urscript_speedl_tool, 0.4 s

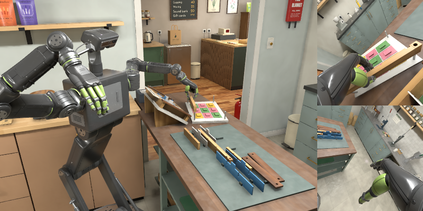R -221 290 756, 0 100 0, 80 0 -60, 96, tips 15 -12 123, 21 106 124, 4 106 125, -13 107 122, -28 104 102. L 207 573 1604, -1 100 -2, -100 -1 -2, 12, tips 16 -33 125, 24 -60 126, 7 -60 125, -10 -42 56, -22 -42 51. Base. Camera 687, -1 36 93, 100 3 0

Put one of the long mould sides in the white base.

speedl(in_tool([0.000, 0.000, 0.000, 0.00, 0.00, 0.00]), a=5) # right
rq_move(0) # right
set_thumb([0.000, 0.000, 0.000]) # right
set_index([0.000, 0.000, 0.000]) # right
set_middle([0.000, 0.000, 0.000]) # right
set_ring([0.000, 0.000, 0.000]) # right
set_little([0.000, 0.000, 0.000]) # right
speedl(in_tool([0.000, -0.001, 0.019, 0.00, 0.00, 0.01]), a=5) # left
rq_move(255) # left
set_thumb([0.000, 0.000, 0.000]) # left
set_index([0.000, 0.000, 0.000]) # left
set_middle([0.000, 0.000, 0.000]) # left
set_ring([0.000, 0.000, 0.000]) # left
set_little([0.000, 0.000, 0.000]) # left
set_base([0.000, 0.000, 0.000])
